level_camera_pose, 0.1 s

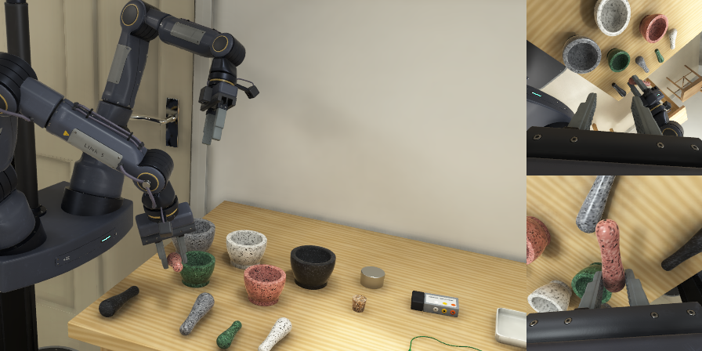R -148 655 1278, 17 96 23, -93 23 -28, 30. L -94 455 1525, -11 84 -54, 42 -45 -79, 49. Camera 747, 2 34 94, 100 -6 0
R463664569517596523407523472030 L477614631489584446542455421049

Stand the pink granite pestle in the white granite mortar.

R464661573519597515416524451000 L477614630489584448541456420049
